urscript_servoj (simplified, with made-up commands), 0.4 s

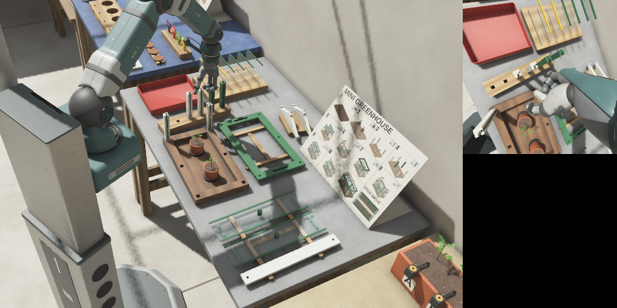R joints -6 47 88 46 5, 567 74 196, -62 -2 -78, 78 2 -62, 20, tips 25 32 125, 22 65 94, 5 68 99. Torso joints 768. Base. Camera -506 -892 1233, 59 44 -68, 63 -77 5
servoj([-0.1100, 0.8215, 1.5405, 0.8043, 0.0852])
rq_move(202)
set_thumb([0.025, 0.032, 0.125])
set_index([0.022, 0.065, 0.094])
set_middle([0.005, 0.068, 0.099])
set_torso([0.768])
set_base([0.000, 0.000, 0.0000])

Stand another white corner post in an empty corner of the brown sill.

servoj([-0.1936, 0.8260, 1.5221, 0.8002, -0.3855])
set_middle([0.005, 0.069, 0.099])
set_base([0.000, 0.000, 0.0001])
